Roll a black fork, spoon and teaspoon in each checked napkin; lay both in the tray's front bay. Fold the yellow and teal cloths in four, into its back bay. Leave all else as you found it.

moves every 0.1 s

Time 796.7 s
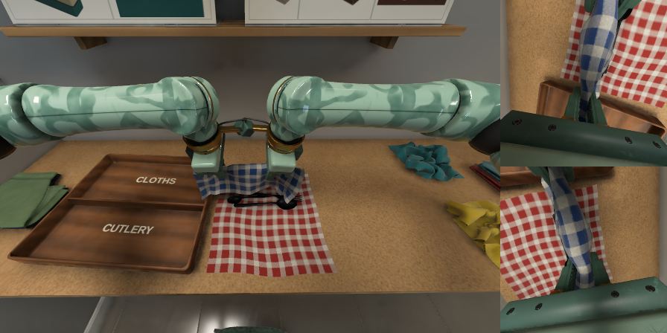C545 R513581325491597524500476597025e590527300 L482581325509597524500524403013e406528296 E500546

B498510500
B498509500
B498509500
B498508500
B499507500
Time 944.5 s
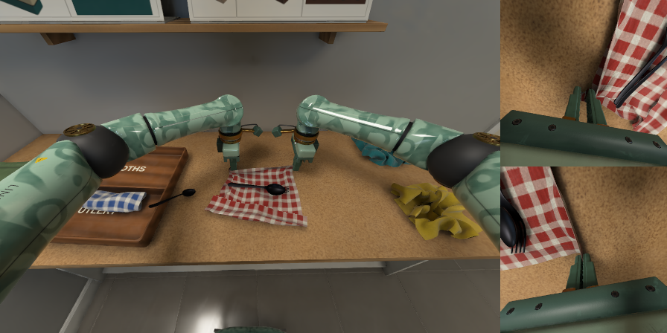C545 R541607354501600500500500600002e589545300 L485608354500600500505500400012e434545304 E500546

hold
L500499499500500500503
L500500499500500500510
hold
L500500500500500500508
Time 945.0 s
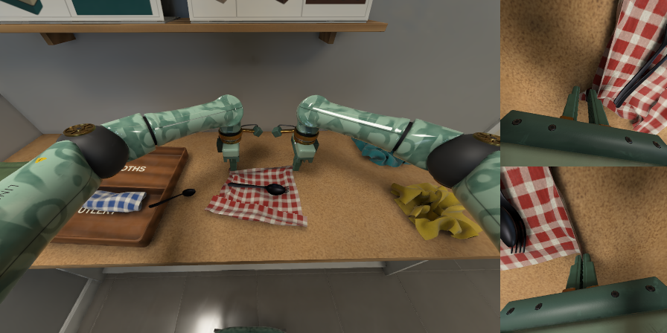C545 R541607354501600500500500600002e589545300 L485608354500600500505500400024e434545304 E500546

L500499500
hold
hold
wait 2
L499490500501500501507
L497480500501500501511
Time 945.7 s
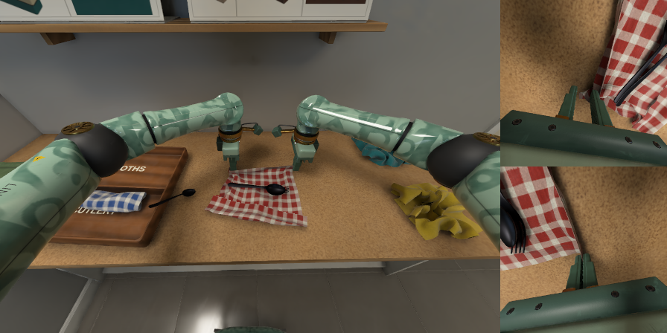C545 R541607354501600500500500600002e589545300 L485605355499600500505500400035e434544304 E500546

L496476499501499500500
R500499499 L495479498500498500500
L490481494500497500500
L484481491500496500505
L476483486500495500500
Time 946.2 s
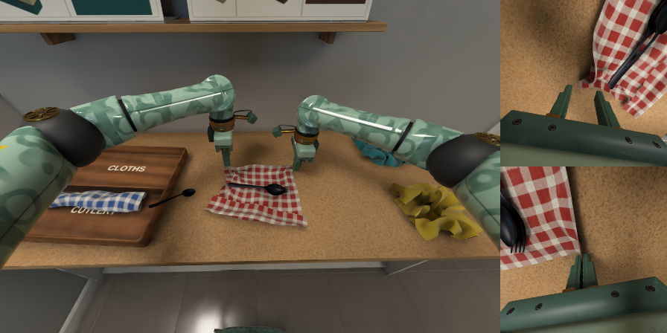C545 R541607354500600500500500600002e589545300 L480595352499600501510501400040e427537304 E500546

L471484483500495500503
L468487480499494500500
L468489479499494500500
L470493478499494500500
L473495479500493500500
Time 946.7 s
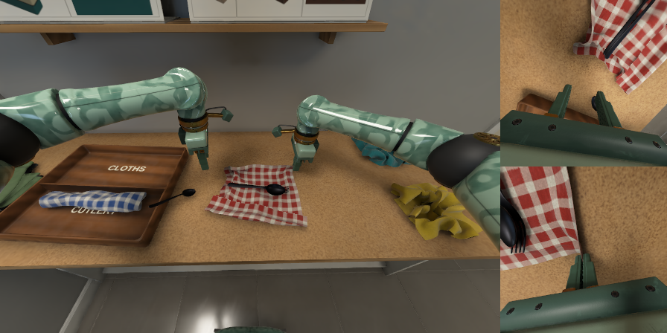C545 R541607354500600500500500600002e590545300 L464589342499600501520501402043e408532298 E500546

L475497479499492500500
L475498479499491500500
L476499479499491500500
L478499478500492500500
L479499479500493500500
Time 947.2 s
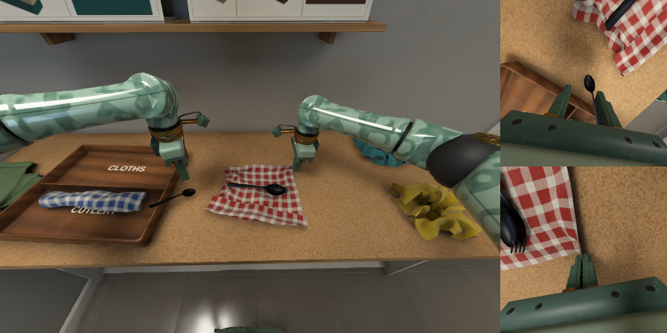C545 R541607354500600500500500600002e590545300 L452588331500600501535501406043e394531289 E500546

L480499479499493500500
L482499480499493500500
L485499483500494500500
L491499489
hold
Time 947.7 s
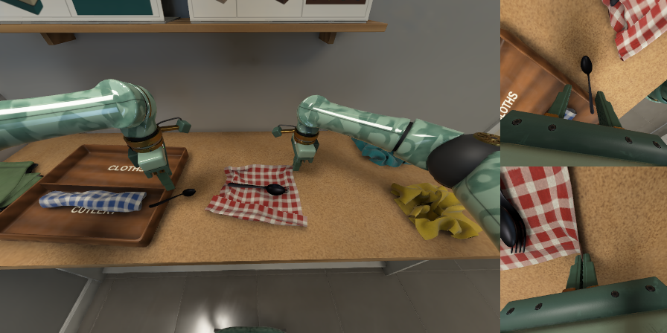C545 R541607354501600500500500600002e590545300 L445588323500600501543501410043e385530282 E500546

hold
hold
hold
L502500500498496502500
L504501501497492504495
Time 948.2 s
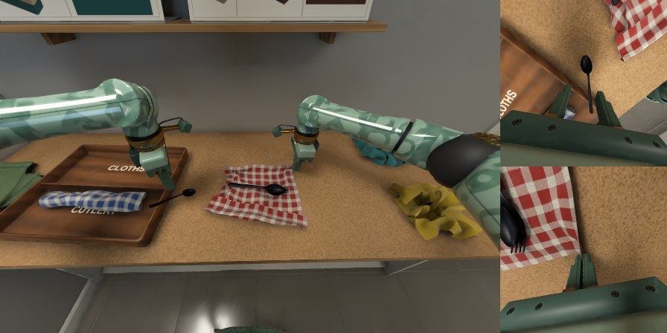C545 R541607354501600500500500600002e590545300 L445588323499600500545501411043e386529282 E500546

L505503501496490506500
L505505500495489506494
L504506499495488506500
L504507499495487506497
L503509498495487507500
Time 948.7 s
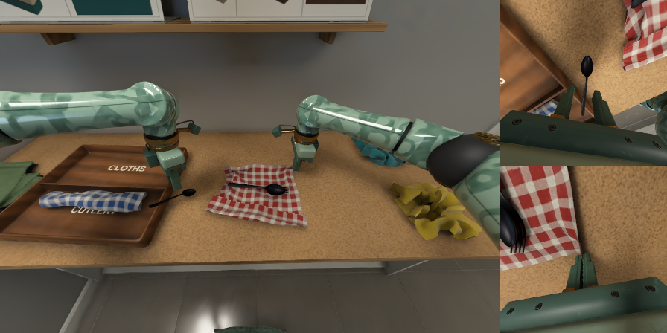C545 R541607354501600500500500600002e590545300 L447591323489599490563499422032e394526289 E500546

L502510498495487507496
L500510498495490506500
L498510497495493506500
L497511496494496507500
L498510497494498506500
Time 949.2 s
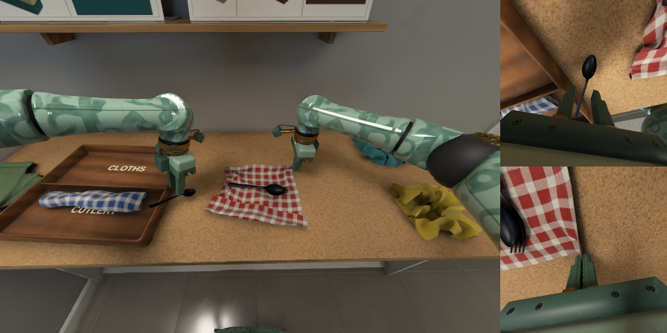C545 R541607354501600500500500600002e590545300 L447598322479595476575500433028e401526293 E500546

L499506498496500503500
L499502498499500501497
hold
L500499499500500500500
hold
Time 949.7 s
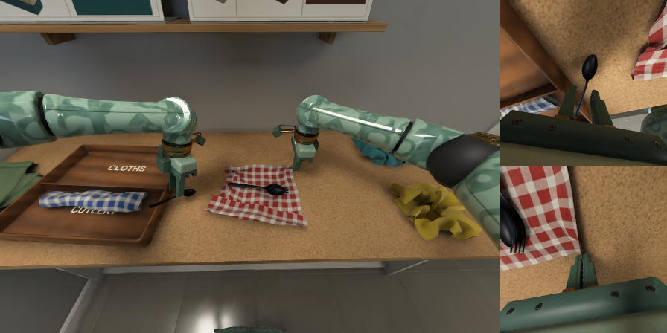C545 R541607354501600500500500600002e589545300 L447599322477594474575500433025e403527295 E500546

hold
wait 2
L499503499
L499506498500500500497
L498508498
L498507498
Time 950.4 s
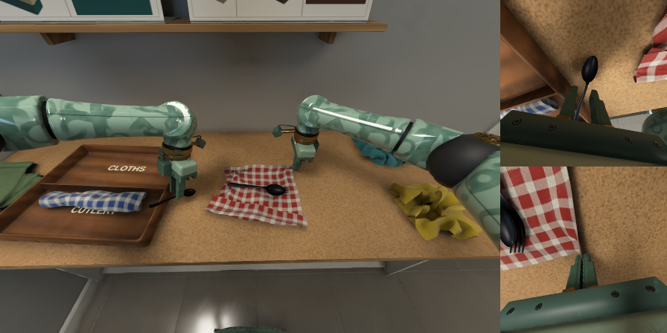C545 R541607354501600500500500600002e589545300 L446601321477594474575500433022e403528295 E500546

L498507498
L499507497
hold
L500501499
hold
hold
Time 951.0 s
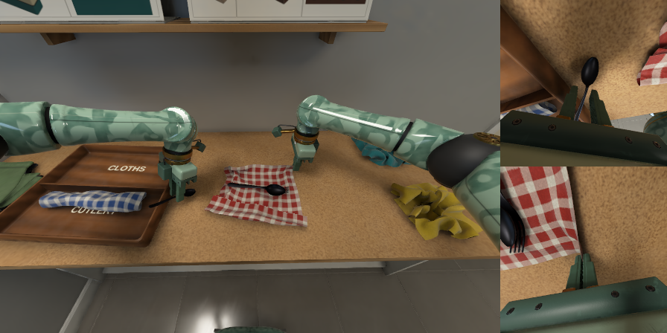C545 R541607354501600500500500600002e589545300 L446604321477594474575500433022e402530294 E500546

L500500500500501500495
hold
hold
hold
L500499499500500500495
hold
